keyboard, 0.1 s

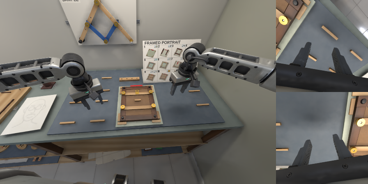R 206 386 351, 0 100 0, -96 0 -28, 50. L -203 386 271, 0 100 0, -86 0 -51, 50. Base. Head 6 48. Camera 525, 0 74 67, 100 0 0

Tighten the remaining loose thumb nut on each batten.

esc
